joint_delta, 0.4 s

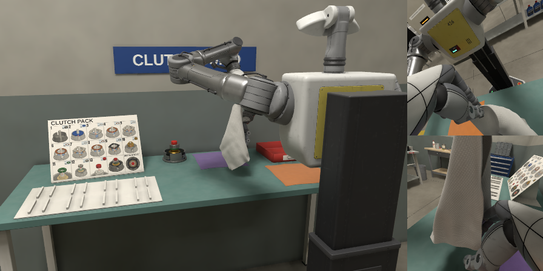R joints 71 20 -60 75 112 -74 -25, 569 111 139, -47 0 -88, -6 100 4, 41, tips 14 22 134, 26 79 135, 7 80 135, -11 44 71. L joints 90 53 -60 96 140 -105 -85, 534 139 359, -1 0 -100, 94 35 -1, 0, tips 17 -43 135, 18 -55 135, 7 -49 68, -11 -46 60. Torso joints 811. Base. Camera -825 635 564, 94 -23 -25, -24 -97 0

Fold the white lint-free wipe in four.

R500500500500500500500501t500500500i500500500m500500500r500500500 Lt501484495i503512495m500500500r500500500 B500500500
